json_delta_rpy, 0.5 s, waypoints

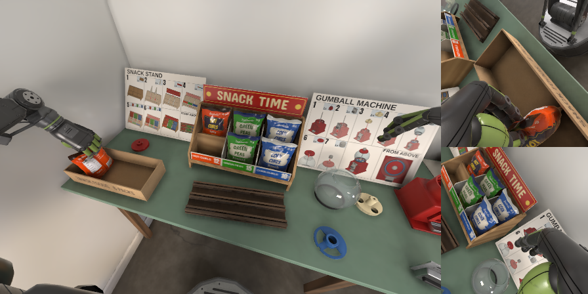R 377 -321 337, 0 1 -100, 89 46 0, 96, tips 15 -12 123, 21 106 124, 4 106 125, -13 107 122, -28 104 102. L 446 563 117, 21 21 -96, 9 97 23, 5, tips 17 -35 125, 21 -57 125, 4 -55 125, -12 -58 122, -28 -62 109. Base. Head 9 45. Camera 102 14 582, 70 11 -71, 16 -99 0

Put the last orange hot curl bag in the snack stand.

{"right": {"position": {"x": 0.0, "y": -0.1, "z": 0.0}, "rotation": {"roll": 0.1, "pitch": 0.0, "yaw": 0.0}}, "left": {"position": {"x": 6.0, "y": -18.3, "z": 141.0}, "rotation": {"roll": -0.2, "pitch": -0.1, "yaw": 9.2}, "grip": 0.00, "thumb": {"thumb_x": 0.3, "thumb_y": -5.8, "thumb_z": -1.6}, "index": {"index_x": -0.3, "index_y": 4.5, "index_z": -1.6}, "middle": {"middle_x": 0.0, "middle_y": 2.8, "middle_z": -1.6}, "ring": {"ring_x": 0.0, "ring_y": 0.2, "ring_z": 0.0}, "little": {"little_x": -0.4, "little_y": -0.3, "little_z": 0.0}}, "base": {"forward": 0.0, "left": 0.1, "turn_left": 0.0}}
